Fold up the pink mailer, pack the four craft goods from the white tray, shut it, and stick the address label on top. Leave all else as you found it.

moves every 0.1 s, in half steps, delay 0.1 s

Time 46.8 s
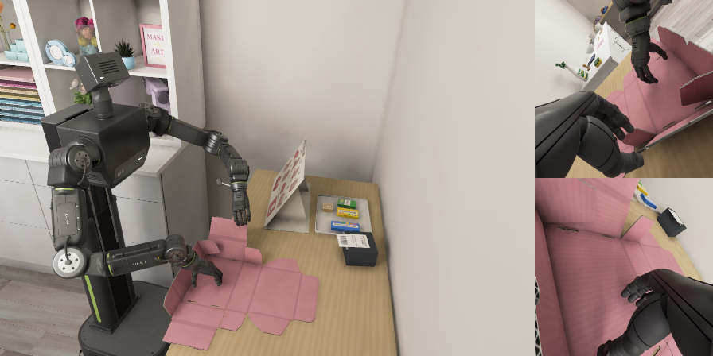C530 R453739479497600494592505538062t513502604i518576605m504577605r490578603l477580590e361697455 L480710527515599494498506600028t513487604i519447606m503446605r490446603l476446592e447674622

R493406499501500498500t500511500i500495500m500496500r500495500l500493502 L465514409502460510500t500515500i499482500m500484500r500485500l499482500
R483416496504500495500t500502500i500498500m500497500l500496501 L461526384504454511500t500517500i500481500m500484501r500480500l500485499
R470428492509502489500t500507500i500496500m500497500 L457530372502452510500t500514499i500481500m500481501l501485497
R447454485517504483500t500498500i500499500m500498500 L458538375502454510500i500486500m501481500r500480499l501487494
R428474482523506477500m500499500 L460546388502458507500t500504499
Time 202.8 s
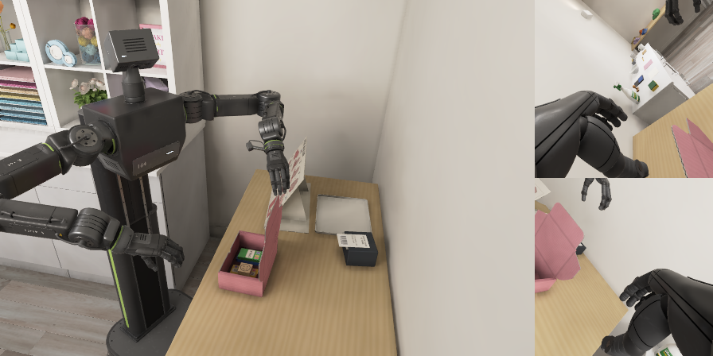C530 R444663419533594506593466517050t513508604i518570605m504571605r490571602l477572591e335619419 L511651491516594471495530595057t513496605i518425606m504426605r489426602l478427592e503620601

B500495509
B497494511
B494488523
B492480538
B490473550
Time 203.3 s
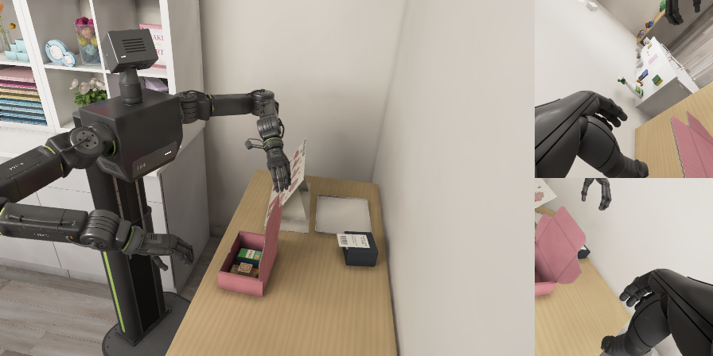C530 R449663420532594508591467523050t513508604i518570605m504571605r490571602l477572591e340619413 L512651496518594472489530595057t513496605i518425606m504426605r489426602l478427592e496620605

B488467560
B486463567
B485461573
B485460576
B486459576
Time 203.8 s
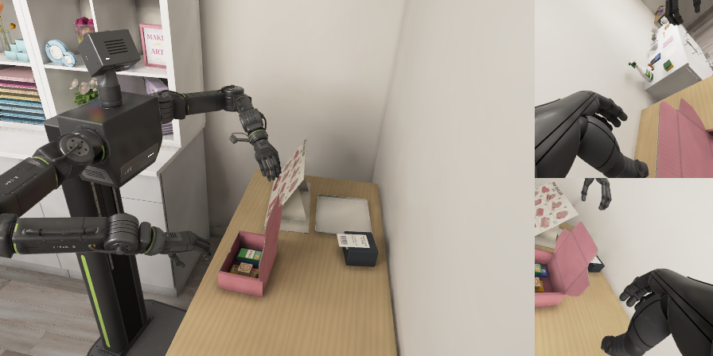C530 R459663425530594515584466543050t513508604i518570605m504571605r490571602l477572591e355619393 L503651513524594477468530590057t513496605i518425606m504426605r489426602l478427592e464620616

B486461573
B487464568
B488468560
B490473550
B492479539
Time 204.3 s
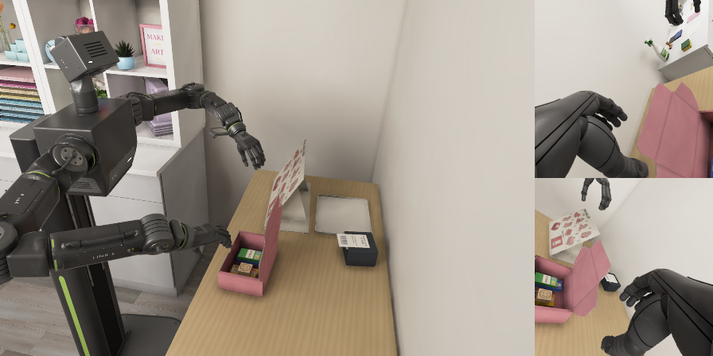C530 R470663433525594523570466563050t513508604i518570605m504571605r490571602l477572591e378620376 L489651530529594484446530578057t513496605i518425606m504426605r489426602l478427592e425620619

B494486526
B497494512
hold
hold
hold
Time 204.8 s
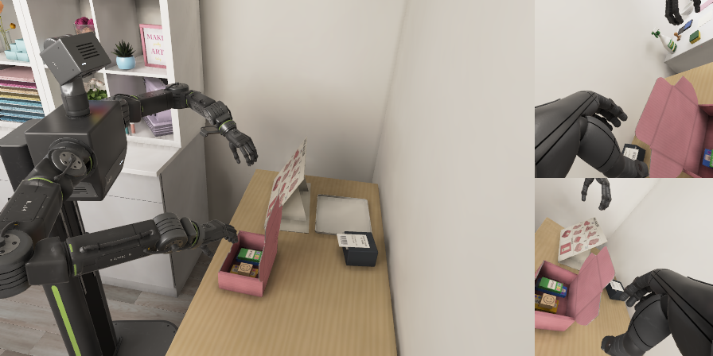C530 R473663437523594525564466569050t513508604i518570605m504571605r490571602l477572591e386620372 L484651534530594486439530573057t513496605i518425606m504426605r489426602l478427592e412620618

hold
hold
R495524524503514500500t500505500i500495500m500496500r500495500l500494500
R494550553506526502500t500506500m500495500 Li500499500m500501500l499498500
R490570579509536502500i500495500r500495500l500494500 L507508495497494495500t500495500i500505500m500506500r500506500l499504500
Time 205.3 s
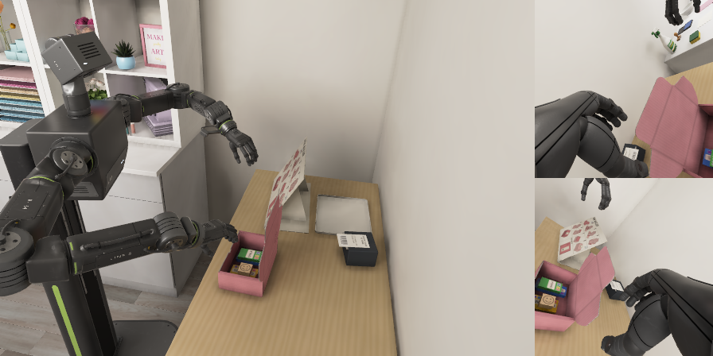C530 R473663437523594524565467568048t513509604i518570605m504570605r490571602l477571591e386620372 L484651535530594486439530574057t513496605i518425606m504426605r489426602l478427592e412620618

R489574591513540501500t500505500i500496500m500495500r500495500l500497500 L519518482492486485500t500489500i500511500m500505500r500510500l499508500
R488576596514544499500t500503500i500498500m500499500e537608527 L528528468488476477500m500505500r500506500l500503500
R490580600515548498500t500500501r500499500e537642543 L532534457484470470500t500497500i500504500m500505500r500505500l500502499
R490582600515552498500t500501500i500499500m499500500r500499500 L538536451482468466500i500501500m500502500l500502499
R491584601517556499500t500507500i500496500m500497500 L539536446480466462500t500497499i500504499m500502499
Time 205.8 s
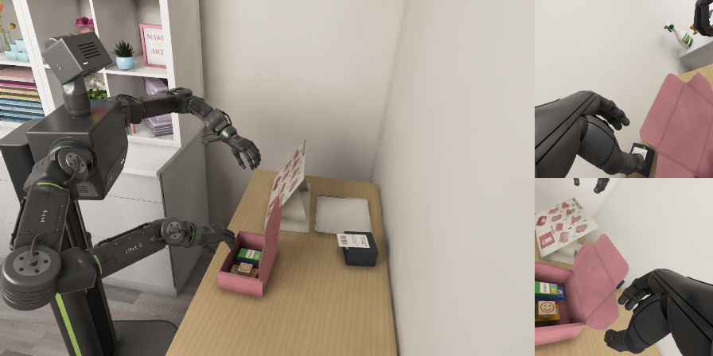C530 R471679454527593523581465547036t513515604i518564605m504565605r490563602l477565591e393635376 L488655531541590486435539565040t513486605i518435606m504433605r489433602l477431592e415626616

R490586603517556499500t500501500i500500501m499500500 L540538448480466462500t500500499i500502500m500501500l500501500
R490590606516556500500i500499500m500499500 L542538449480464462500t500498500i500502500r500501500
R489592604513554501500i500501500 L542538449480466462500t500493499i500503500m500503500
R487594606513554501500m500499500e479642657 L543538450482466466500t500500501i500500499m499500500
R487594603511552502500 L542536452485470471500t500500501i500499500m500501500
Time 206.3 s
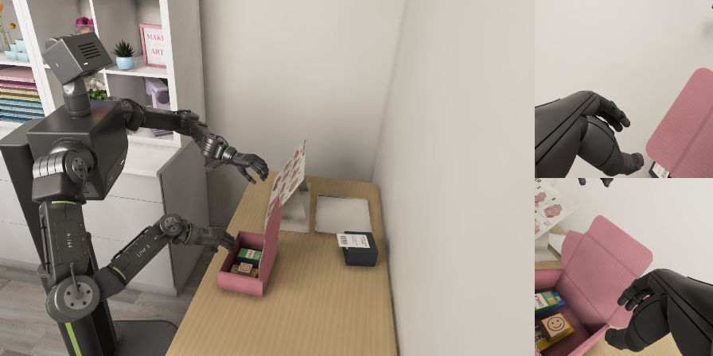C530 R470697474535591522592462511034t513517605i518562605m503564605r490563602l477565591e394670396 L498662521564576487435562544036t513485604i518438605m504435605r489436602l477434592e420647604

R488594596511546502500 L545532454489474482500t500503500
R490592579509538502500 L547528459495482493500t500501500
R491590553506524500500 L551522462499488504500
R493578529503514500500e485522551 L546518469502492510500e536494449
R495552512 L531510479
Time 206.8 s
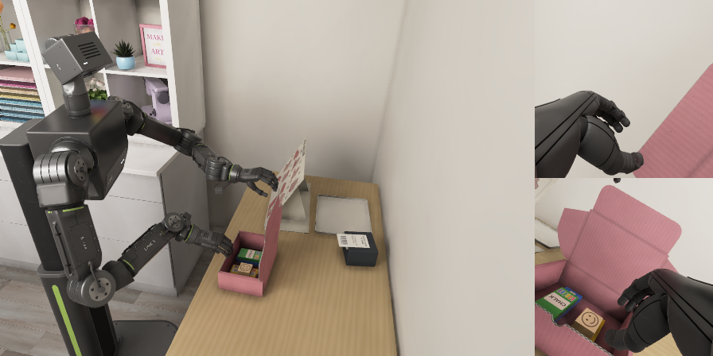C530 R469715491540590518591464481034t513516605i518563605m503563605r490563602l477565591e389688423 L508668513573568493436571530036t513485605i518437605m504436605r489436602l477434592e424660589

hold
R497510500
L498498499
hold
hold
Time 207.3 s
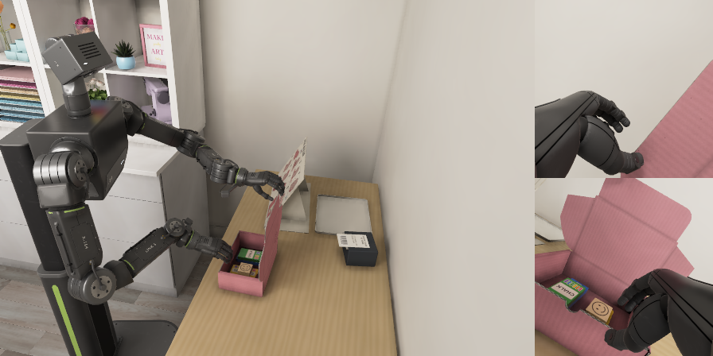C530 R468722492540590517591464478034t513516605i518563605m503563605r490563602l477565591e388689426 L512670510571571496433569529036t513485605i518437605m504436605r489436602l477434592e427658585

hold
hold
R500498500
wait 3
R498512499t500505500i500495500m500496500r500496500l500495500 L497508500500500506500t500495500i500505500m500504500r500505500l500505500
R498524499m500495500r500495500l500494500 L498520499502498510500t500494500m500505500
R497534500t500505500i500495500r500495500l500494500 L498528499504498514500i500505500r500506500l500505500
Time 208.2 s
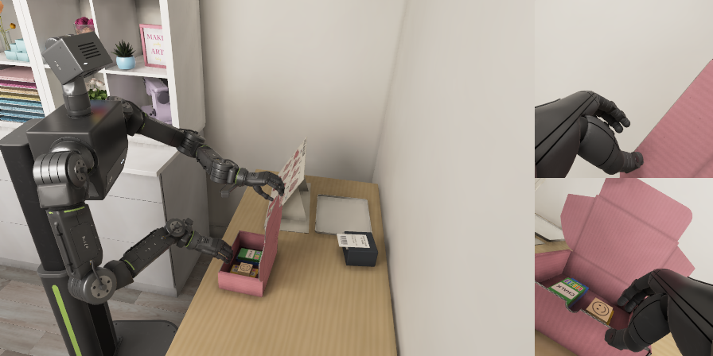C530 R469723492540590517591464478030t513518605i518560605m503561605r490561602l477563592e388689426 L512670510570571496432568529032t513483605i518439605m504438605r489438602l477436592e428658585

R497536500t500504500i500495500m500495500r500495500l500495500 L498530499504498517500t500495500i500506500m500505500r500506500l500505500
R499534502t500504500i500495500m500495500r500495500l500495500 L500530500504498517500t500495500i500505500m500505500r500506500l500505500
R500530500t500504500i500495500m500495500r500495500l500495500 L500528500504496517500t500495500i500506500m500505500r500506500l500505500
R500524500t500504500i500494500m500495500r500495500l500495500 L500526500504496514500t500495500i500506500m500505500r500506500l500505500
R498518499t500505500i500494500m500495500r500495500l501495500 L500520500504498511500t500495500i500506500m500505500r500506500l500505500
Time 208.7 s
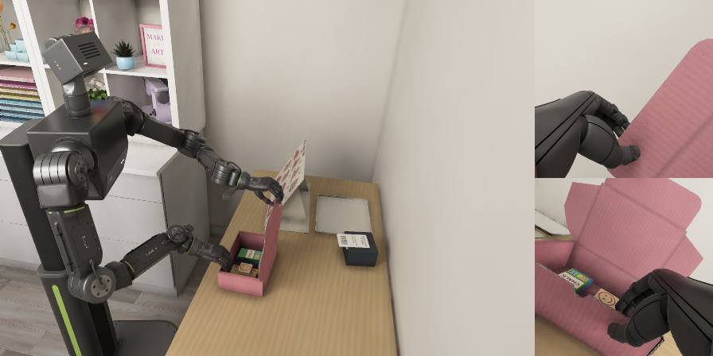C530 R469730493540590517591464478016t513524605i518553605m503554605r490554602l476554592e387690427 L512677510562579499425559529017t513476605i518447606m504445605r489447602l477444592e429658583

R498512499t500505500i500494500m500495500r500495500l501495500 L498514499503498508500t500495500i500506500m500505500r500506500l500505500
Rt500505500i500494500m500495500r500495500l500495500 L498508499t500495500i500506500m500505500r500506500l500505500
R497502500t500505500i500494500m500495500r500495500l500495500 L498504499t500498500i500504500m500505500r500506500l500505500
Rt499505500i500495500m500495500r500495500l500495500 L503504500t500500499i500501499m500505500l500499500
Rt499500500i500497499m500495500r500495500 L510506498498500499500t500500499m500505500
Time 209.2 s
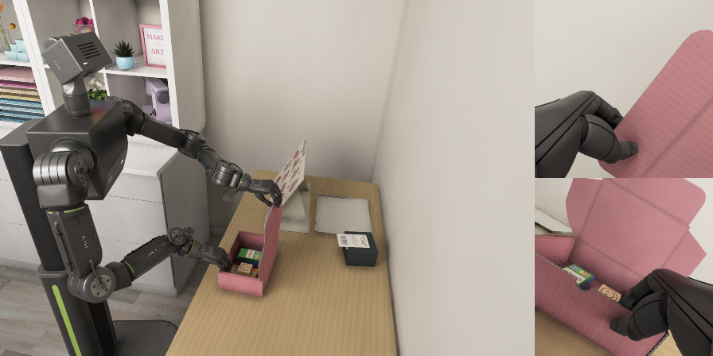C530 R469732492540590517591464478003t513530605i518546606m503546605r490546602l477547592e387690428 L512679510558581501422555529007t512472605i518453606m504453605r489456603l477450592e429658582

Rt501510496i499491496m500498498r500494500l500495500 L520506496498498496500t501496499i500504499m499500500l500501500
Rt502521490i499486494m501497497 L524506494497496492500t502485496i499509498m500501498r501504498l500501500
Rt504530484i498483492m501495496r501496498l501498499 L525508493495494488500t503475491i499515495m500504497r501505498
Rt504528486i498484493r501494497l502497499 L521512494495494485500t504469485i498518492m501506496r501506497l501502499
Rt503527486 L517518496495492482500
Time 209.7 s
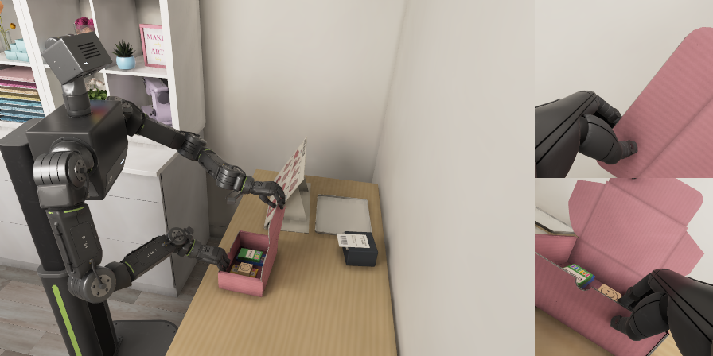C530 R468732493540590517591464478000t514533604i519543606m504543604r490542603l477544592e387690428 L516680509561579501424559527001t512470605i518456605m504457604r489457603l477449592e430659579

Rr501495497l501498499 L511524496493492481500i498512494
Ri498484492l501498499 L508530497490490478500t504472486r501507497l500501500
Rm500496498 L508538497487490478500m500505498
L508542497487492478500t504475488i494513494m499506497r502509496e480536472
L508548497486492480500
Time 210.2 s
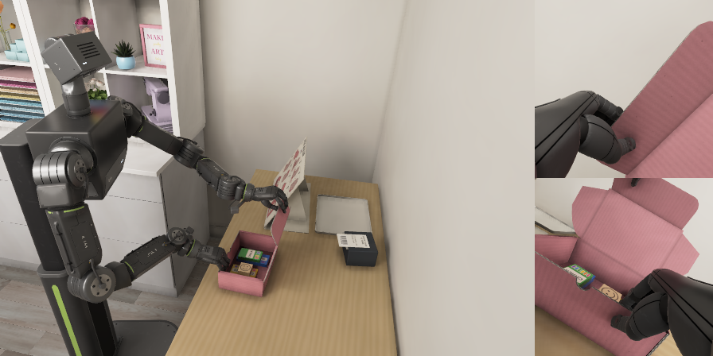C530 R468732493540590517591464479000t513533604i517543605m504543604r490542602l477544592e387690428 L519683508571571500431570518000t512466603i523457605m504455604r488455604l477449592e427665575

L510552498487494481500t504477489i494515493m500508496r503512494l501503499
L513552498486494483500
L513554498486496483500
L514554496486496483500r502509496l499500500
L514552496486498485500
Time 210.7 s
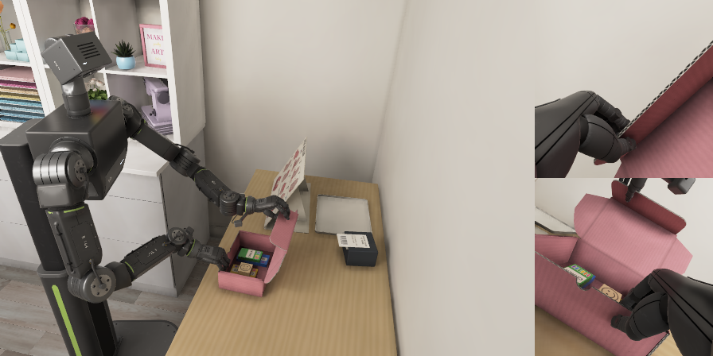C530 R468732493540590517591464479000t513533604i516543605m504543604r490542602l477544592e387690428 L522691508580561497440579509000t513467604i520456605m504456604r489457603l478452591e424670569

L510540495489498491500
L503530497
L498520499497500500500
hold
Rm500497499l502497499
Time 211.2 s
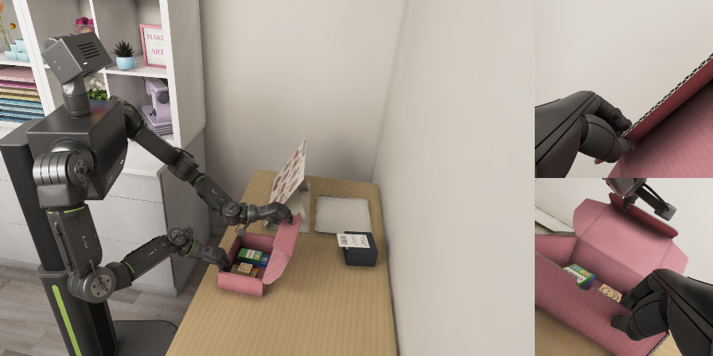C530 R468732493540590517591464479000t513533604i516543605m504543604r490542602l477544592e387690428 L524696507584554495446584505000t513467604i520456606m504454604r490455603l477452591e424672563

hold
L490508499
R498498493 L479504497
R496498486 L464496495t504476488i496517491m500509495r501509495
R495498482 L453492490
R496498480 L448490489
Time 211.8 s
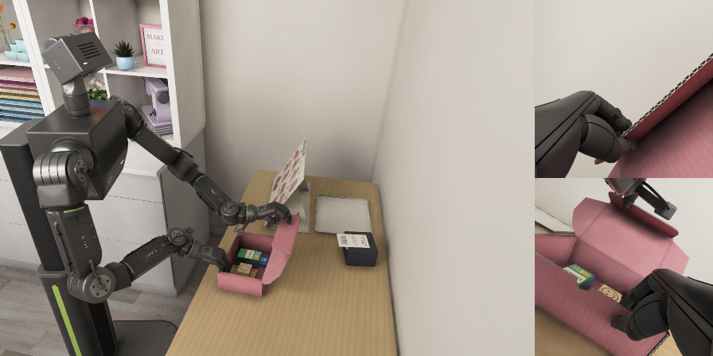C530 R468732492540590517591464479000t513532604i516543605m504543604r490542602l477543592e387690427 L522695507584554495446584505000t513467604i520456606m504454604r490455603l477452591e423673564

R497498479 L447490488502500504500t505477489i499516492m500510495e480510525
R497498479 L447488488
R497498479e501494480 L447490488
R497498479 L445490487i501515493
R497498479i500486493m500498499 L445488487
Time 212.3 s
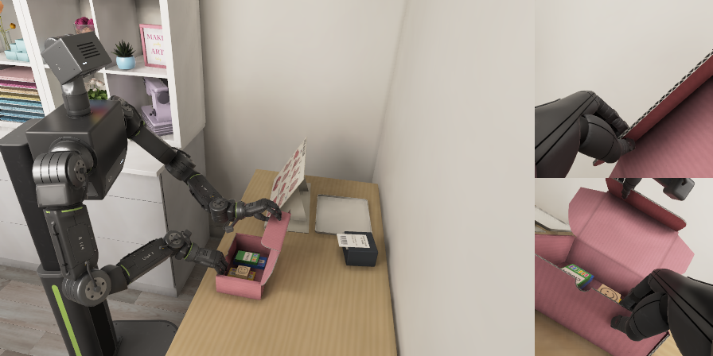C530 R467732488540590517591464479000t513532604i516543605m504543604r490542602l476544592e385689424 L513691506584554496446584506000t511467603i515455605m502454604r489456602l477452591e419675569

R496498480 L448488487
L461492490
R498496493
L489502498500500503500
hold
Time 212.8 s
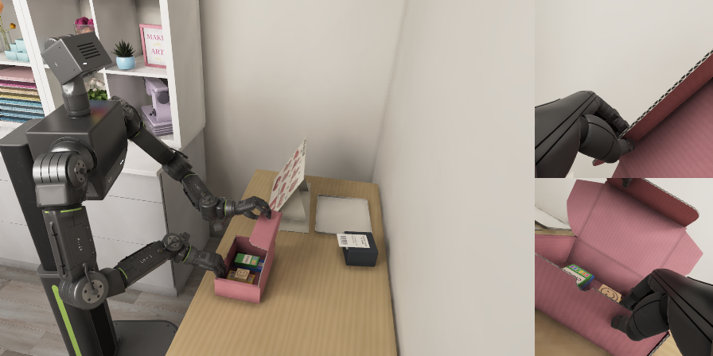C530 R467732485540590517591464479000t513532604i517543605m503543604r490542602l476544592e385688421 L505688504584555496446584506000t511467604i516456605m503455604r489456602l477452591e416677572

R498498499
hold
Lt505482492i500511495m501508496r501506497
L493502499500500503500t502494498i500504499m501503499r500502499
L487500499500500506500t500501500i500499500m500499500r500499500
L483498501502500507500t500501500i500499500l500498500
L479496503502500507500t500502500i500498500m499498500r500498500l500497500
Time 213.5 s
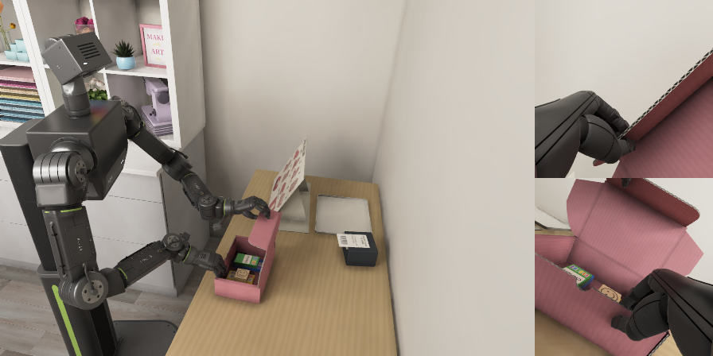C530 R467732485540590517591464479000t513533604i517543605m503543604r490542602l477544592e385688420 L504688504583555496445583507001t511468604i517455605m503454604r489455602l477452591e415677572

L479494503502500507500t500502500i500498500m500497500r500498500l500496500
Rt503526487i500486494m500499500l503496498 L479492506503500505500t500506500i500493499m500494500r500496500l500494500
L481490507503500505500t501511500i500487499m500487500r500488500l499489501
L482488508503500505500t501516501i500482499m500484501r500480499l500487501
Ri501484493m500498499 L482484508503500505500i501486500m501487501r501482498
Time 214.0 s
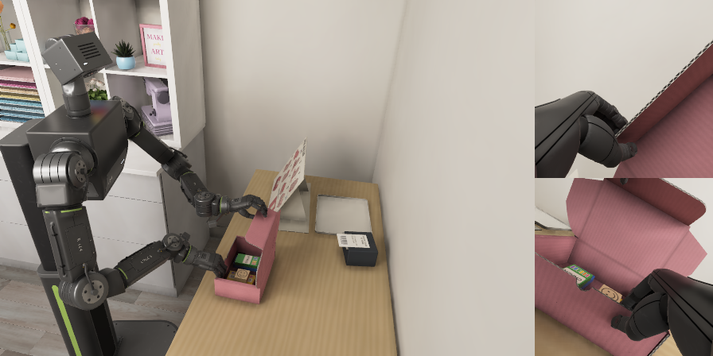C530 R467732485540590517591464479000t513533604i515543605m503544605r490542602l477544592e385688420 L500687504580559497441580509014t511474604i517447605m502447604r489449603l477445591e414677574

L482482508503500505500i501493501r502488498l501492500
Ri501483492l501498499 L482478511503500505500r501496500
L481476513503500505500r500501501e503488521
Ri499485493 L481474515502502504500i500501500r499503501
Rt501520491i499489495m500499499r500497498l500499500 L483474517500502506500
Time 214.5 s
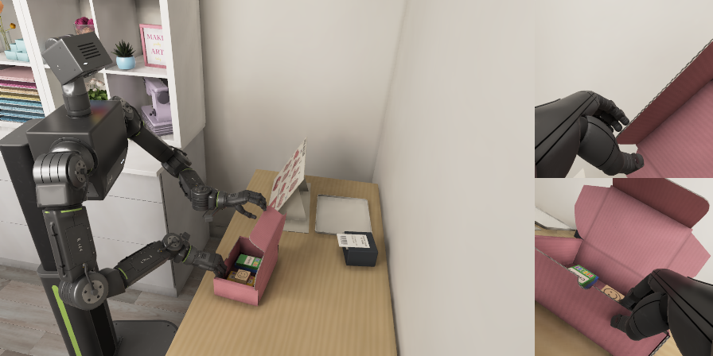C530 R467732485540590517591464478000t514533604i517544606m503543605r490541602l477542591e385688420 L497684506578563498438578510040t512487605i518434606m503434605r490431602l477432592e413676578

Rt500507498i500496499m500499500r500499499 L486476522501502508500
Rt500499500i499500500m500501500r500501500l500501500 L489478528496504510500t501496500i500503500m500503500r500502500l500502500
Rt500499500i500501500m500502500r500501500 L491482537492506515500t501496499m500501500r500504500l500504500
R498494499t500499500i500503500m500503500r500502500l500502500 L493488544488508516500t501486498i500507499m500503500r500504500
R497482500t500499499i500503500m500503500r500503500l500503500 L498494554484510521500t500499500i500501500m500500501
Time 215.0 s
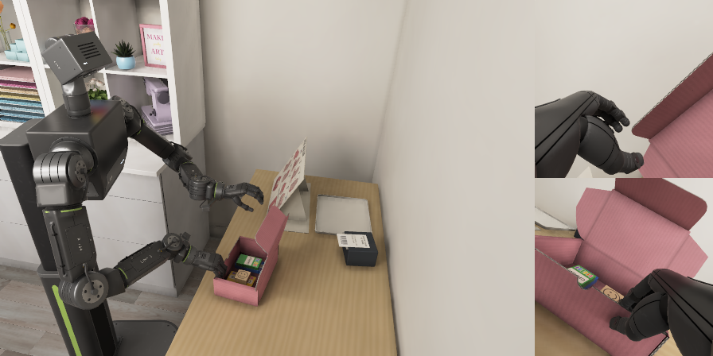C530 R467732485540590517591464478002t514530604i517545606m503544605r490542602l477543591e385688421 L495680511574567496434574511036t513484605i517436606m503436605r489435602l477434592e413673584

R498466499t500495499i500507499m500506500r500507500l499507500 L501498562480510525500t500492499i500505499m500503500
R499440492t499488500i500513500m500511501r500515501l500514501 L505504571475512529500t500505501i500499500m500502500e484454576
R503418481503500500500t499487501i500513500m500514501r500513500l499515501 L508508576472514532500e483446581
R508408454510502501500t499491501i500510500 L514512578468514533500e484440579
R515408428514506502500m500506500r500507500l500508500 L519512578468516536500
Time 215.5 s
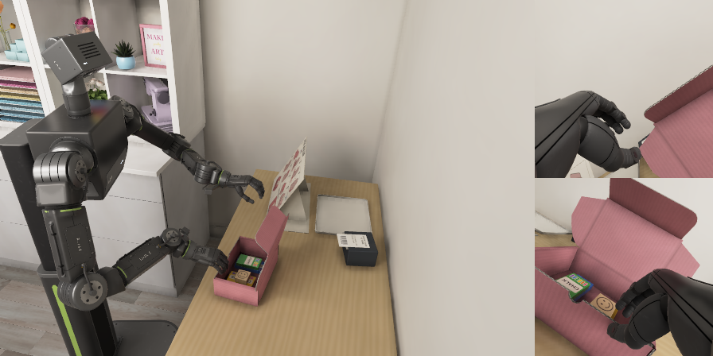C530 R467724484540590517591464478023t513521604i517557606m503555605r490555602l477556592e385687418 L495681522561577481423563507029t513480604i517440605m503438605r489438602l477436592e410666597

R519412405520508501500 L526512571468514536500
R522414392521508503500e502436403 L535510563470514537500
R528416389521508503500e505424400 L546508551470512540500
R535418390523508504500e509416404 L556504539472510542500
R548422396526506507500 L569502528475508544500
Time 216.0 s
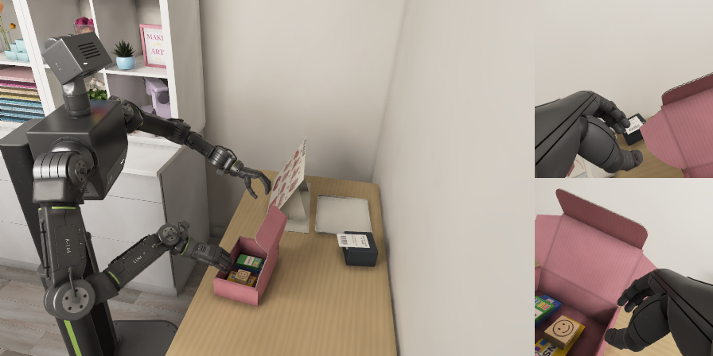C530 R471707467540588527590469470032t513517605i517562605m503561605r490562602l477563592e386677402 L500684535537583459410543505031t513483605i517439605m503438605r489438602l477436592e410654608

R562428405528506511500 L579500519477506544500
R578432414532504515500 L586498511477506544500
R592436421534504519500 L588496505479504543500
R604440429535502520500 L579498497481504537500
R605448440534502522500 L563504489484504531500
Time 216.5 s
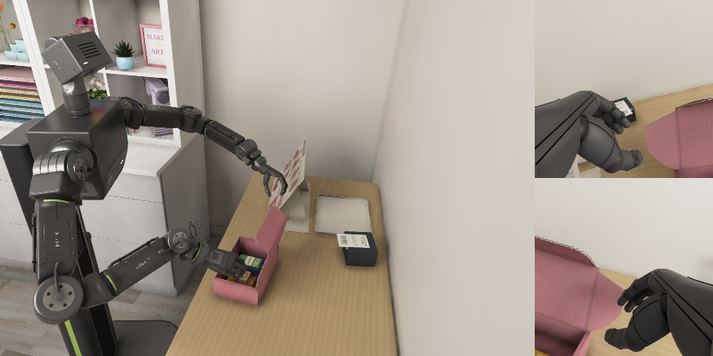C530 R483693449534584542591483462032t513517605i517562605m503561605r490562602l477563592e391662388 L515686538509583445401514505031t513483605i517439605m503438605r489438602l477436592e425639603

R587474467528502517500 L538518478490504521500
R563500494519502511500 L518526473494502510500
R535512509 L503524479
R516510512504500501500 L496514489499500502500
L497504497
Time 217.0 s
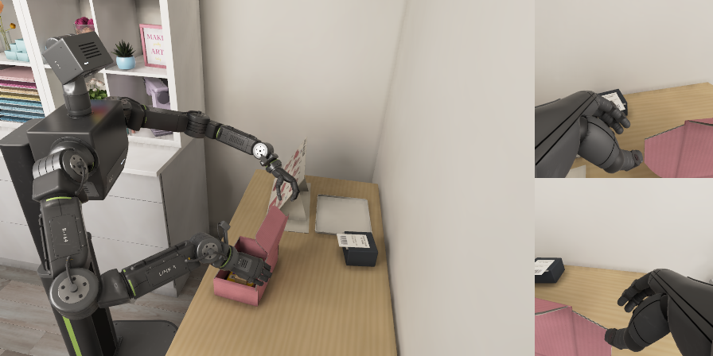C530 R500689443525579556591500459032t513517605i517562605m503561605r490562602l477563592e401658389 L523689534496579439400500507031t513483605i517439605m503438605r489438602l477436592e433641592

hold
hold
hold
R487510499500508500500 L505510476500508500500
R479522503500514500500t500505500i500497500m500497500r500497500l500498500 L513522455500514500500t500497500i500502500m500503500r500503500l500502500
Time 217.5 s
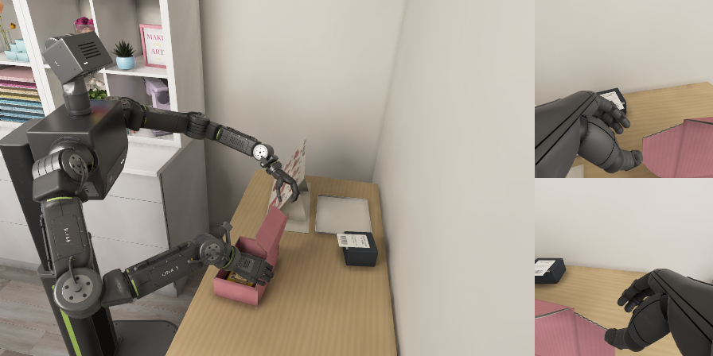C530 R501689444525579556591500460032t513517605i517562605m503561605r490562602l477563592e402658390 L523689534496579439400500507031t513483605i517439605m503438605r489438602l477436592e433641591

R484536512500514500500t500507500i500495500m500495500r500495500l500496500 L512536444500514500500t500494500i500504500m500505500r500505500l500504500
R494542522500510500500i500495500m500495500 L504542447i500504500m500505500r500505500
R503538524t500506500i500494500m500495500r500495500l500496500 L497538460t500495500i500504500m500505500r500505500l500504500
R506530524t500505500i500494500m500495500r500495500l500495500 L495530472t500495500i500504500m500505500r500505500l500505500
R507522519t500505500i500494500m500495500r500495500l500495500 L495524482i500504500m500505500r500505500
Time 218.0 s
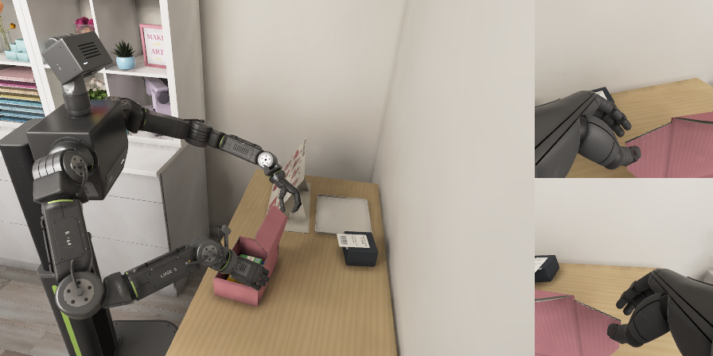C530 R499696446529579555588500453020t513524605i517556605m503556605r490557602l477560592e401664393 L525696525491579439401500514021t513477605i517443605m503444605r489443602l477440592e437646581

R505518515t500505500i500494500m500495500r500495500l500494500 L495518485t499495500i500504500m500505500r500505500l500505500
R504514511t500505500i500494500m500494500r500495500l500494500 L496514489t499495500i500504500m500505500r500505500l500505500
R501510508t500505500i500494500m500494500r500495500l500494500 L497510492t500495500i500504500m500505500r500505500l499505500
Rt500505500i500494500m500494500r500495500l500494500e507502504 Lt500495500i500504500m500505500r500505500l499505500
R496502505501502498500t500506500i500494500m500494500r500495500l500494500 L493502499498498499500t500495500i500505500m500505500r500505500l500505500
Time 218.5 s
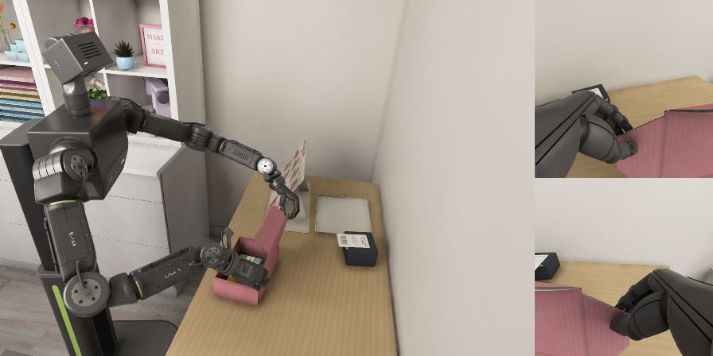C530 R501700448529579554588500453004t513531605i517547606m503548606r490549602l477551592e402666396 L525700522491579439401500514008t512470605i517449605m503451605r489451602l477447592e437648577

R489500506503508497500t500505498i500496498m500499499r500493500l500492500 L486498504496494499500t500497500i500505500m500505500r500505500l500506500
R478498510507514492500t501513494i500493496m500498497 L476498506491486498500t500500499i500505500m500501499r500501500l500506500
R466500518511524488500t502522490i499489495m501497497r500496499 L462498510486474495500t500500499i500505500m500500499e475490566
R455500524513532482500t503524488i499489494m501496497 L451500510480466496500t500492498i500502499m500503499r500502499l500505500e470482577
R452500527514538481500t503522490m501494498r501495497 L442500505477464493500t501484495i500505497m500505498e458502572
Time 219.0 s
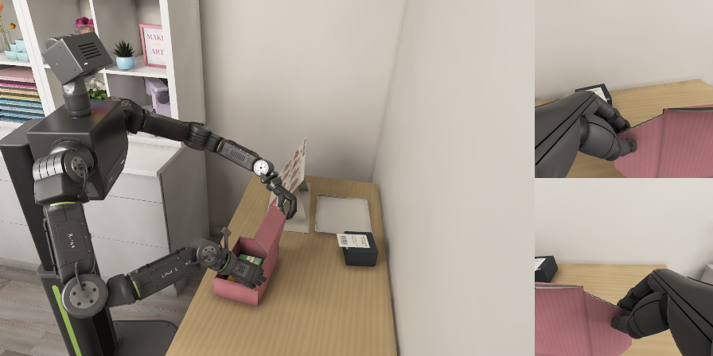C530 R499700450534576555585499448000t513533604i518544606m503545604r489544604l477542592e399669397 L523700522496577436400501507001t513469605i518455606m503454605r489454603l477455592e435648583

R454500529513540479500i500488495r501494497 L439502500474466493500t502477491i499508495m500508497r501504498e440548554
R460502531513540479500t503520491 L441502491474466490500t503476489i499510495m501508496r501505498e418596530
R463504537513542476500r501495498 L445502487474462488500t503479490i499512495m501509496r501506498e402626502
R464506541511542475500i497486494 L449504485476458485500t503481491i500514494r500503499
R468506543510544474500e450562613 L452506485476454482500
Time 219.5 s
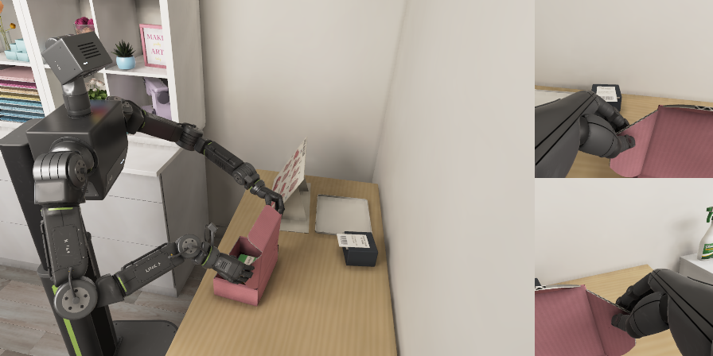C530 R491700455557566549569494428000t514535604i520546606m504544604r490542602l477541592e387681408 L513700522516566427402506483000t513464604i517453605m503455605r490457601l477459592e423657593

R473508546508544473500m500496498r500501500e457554619 L455508482477452480500t500480491i499513495m501507497r500501500
R478510550505546473500t500519491m500497499r500499500e466544624 L456510477479452479500
R481514552504542474500e479534615 L456514475480454480500
R480518554503538476500e495522594 L454518473483458483500
R474524551500530482500e499512565 L450526481488468487500t497482491i499515494e405564396
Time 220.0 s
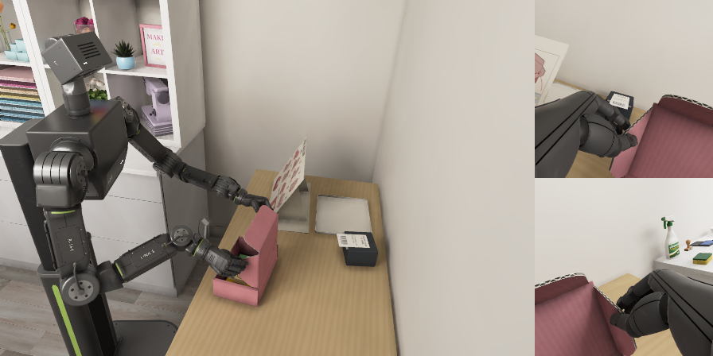C530 R486701461580552530542487410000t516535604i519548607m504544605r490540601l477541592e378691430 L505701519546552428413513453000t516464604i518451606m503455606r490459601l477459592e401683580

R465532544t497518492m500495498 L447536491494480492500t499479490e419538435
R456544536500508497500 L445546499498490499500
R452554527500500503500 L445556505502498504500
R453562523501496508500t496516493m500492496 L450564509505502507500
R457568516501492511500 L457572513506506508500
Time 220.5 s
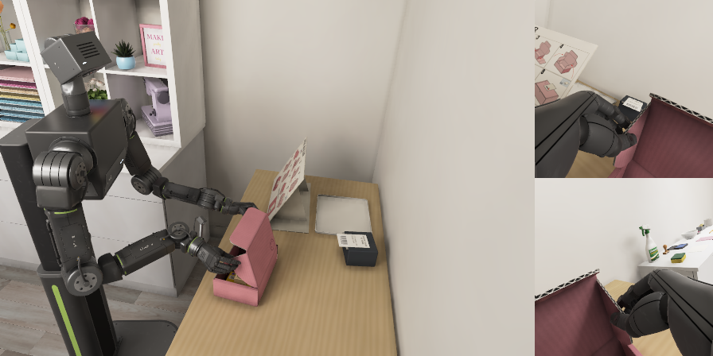C530 R479706468588545516526484405001t516536603i519552607m504547606r490539601l477541592e375693439 L496706519561546435422517439000t516463604i520448607m503452607r490459601l477459592e384691567

R468562509501492511500 L470566511506506511500
R480544504 L483548507505506510500
hold
hold
hold
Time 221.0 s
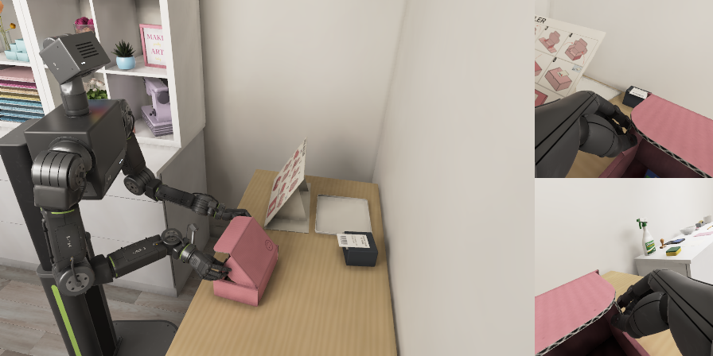C530 R473715469585549518529485405001t514534604i520551607m503546606r490539601l477541592e370693438 L489715521558549435421516441001t516464604i520448607m504453607r490459601l477459592e378692567

Ri497479491
L503510500
Rt498514495i498482493m500495497 Lt500489496i498509498m500505498
Rt497511496i503487495m500496498 L504510501t501500500i500501500m500501500
Rt497509497i504488496 L503508503t500501500i500499500m500499500r500499500l500499500
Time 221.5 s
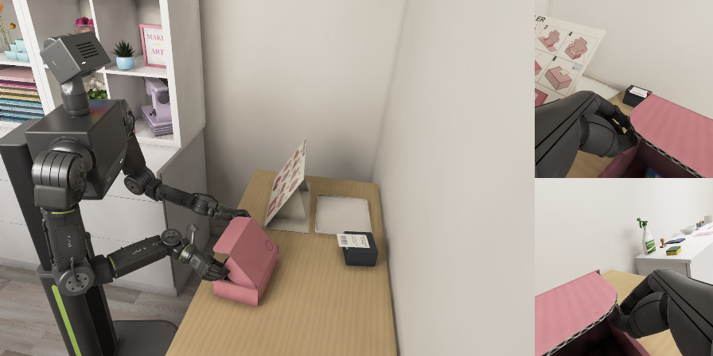C530 R473716469585550518529485406000t514534604i513548606m503545605r490539601l477541592e370693438 L489715522558549435421516441001t516464604i520448607m503453607r490459601l477459592e378692567

Rt497508497i503488496m501497499r500501500 L505508504t499502500i500498500m500498500r500498500l500498500
Rt496508497i500488496m501498499 L503506505t499502500m500497500r500497500l500497500
Rt495508497m500499500 L499504507t499502500i500498500m500496500r500496500l500496500
Rt495508497i499489496 L494500510t498509500i499493499m500492499r500492500l500488500
Rr500501500 L485498514t496511499i498496498l500487500
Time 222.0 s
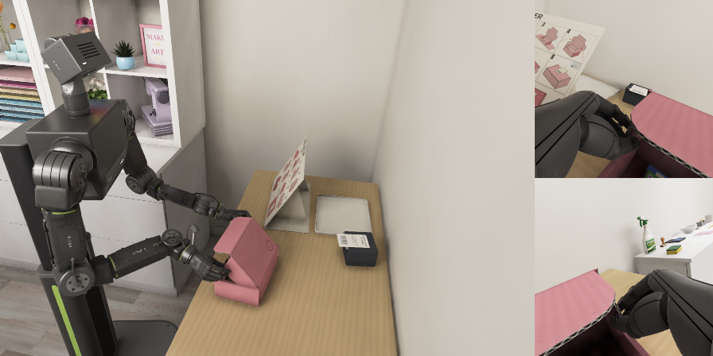C530 R473716469584550519530486406001t515533605i517548606m504544605r490540601l477541592e370693438 L490716522556550435420515442008t517468605i520445607m503450607r490457601l477456592e379692569

L477496517t495511499i498500499m500496499r500492501
R499502502t495507498i500490497 L467492519t497504499i499503499m500499499r500492501l500494500
Rm501500500r500501500 L462486525504500501500t499503500i499500500m500497499r500491501l500495500
L461478532511500502500t500506500i500493499m500492499r500488500l500491500
L464468541520498504500t500512501i500487500m500487500r500487500l500488500
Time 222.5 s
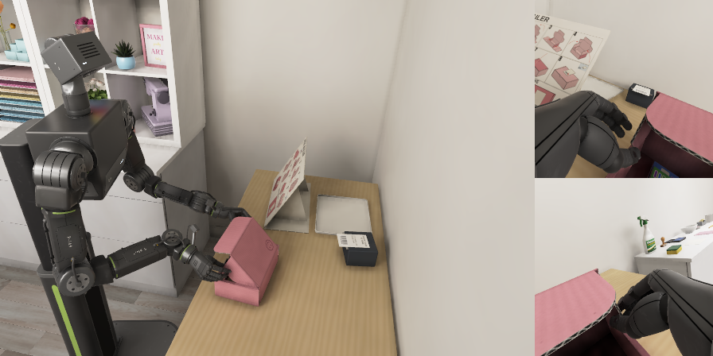C530 R473716469584550519530486406002t515532605i517549607m503544605r490541601l477541592e370693438 L486716525556551435420515442023t512479604i518443606m503444605r490445602l477442592e375691573

Rr500501501 L466458548530498505500t500514500i500486500m500486500r500485500l500485499
L474450549536500505500m500490500
L480446541540504503500
L489444525540510497500
L498444509540516490500m500499500
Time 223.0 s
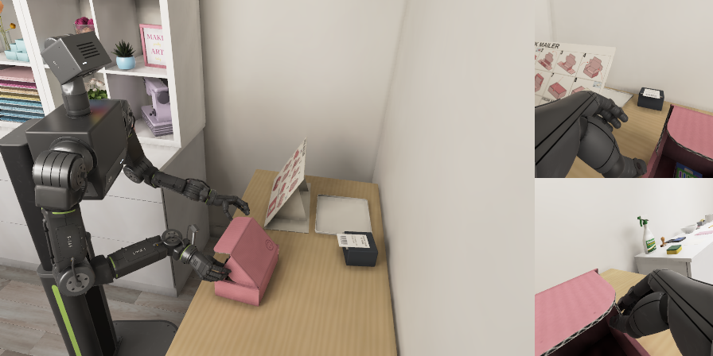C530 R473716469584550519530486406002t515532605i517549607m504545605r490543602l477541592e370693438 L480708534555564446419523445053t512493604i518428605m503428605r490427602l477425591e373687584

L507446492540522485500l500501501
L511448481538526480500
L514446472537530479500l500500501
L516448469537530479500
L515450465537532479500
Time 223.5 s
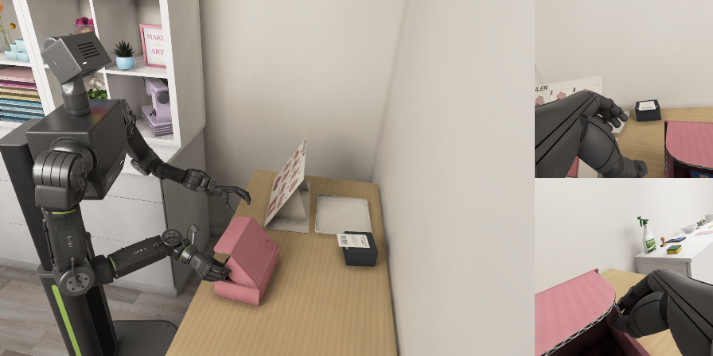C530 R473716469584550519530486406002t515532605i517549607m504545605r490543602l477541592e370693438 L481698534555572457417543466055t512494604i518427605m503427605r490426602l477425592e379683592

L513452461536532481500
L510458455534532482500e554472523
L505464449533530484500e555474516
L502470440532530485500e556478506
L498476432530528487500e555482498
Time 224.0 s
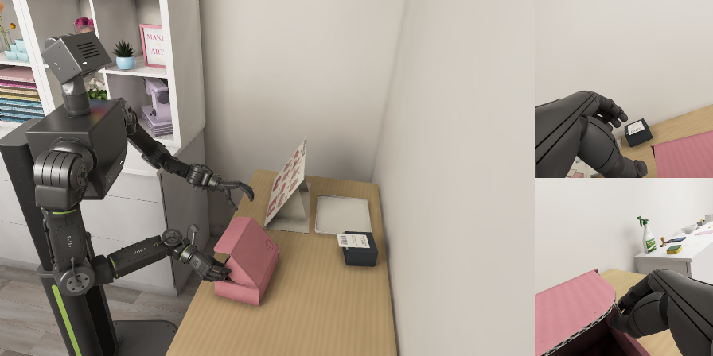C530 R473717469584550519530486406002t515532605i517549607m504545605r490543602l477541592e370693438 L484689526556574463419559496055t512494604i518427605m503427605r490426602l477427592e389678596

L495482424529528488500
L490488417529528491500
L488490413528526492500
L488492410528526492500
L489494424524522494500
